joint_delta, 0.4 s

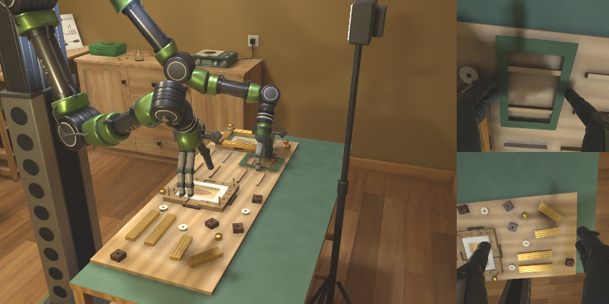R joints 17 14 105 45 -112 96, 546 -287 1036, 14 -2 -99, -10 -99 0, 126, tips 0 -75 146, 12 74 147, -12 74 147. L joints 8 29 50 39 -90 73, 616 222 848, 0 0 -100, -10 -100 0, 98, tips 0 57 145, 12 -58 146, -12 -58 146. Torso joints 741. Camera 888 -1212 1572, -25 87 -43, 96 27 -1

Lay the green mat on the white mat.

R500500501500499500500t500500500i500500500m500500500 L470441666505438589485t500494501i500506501m500506501
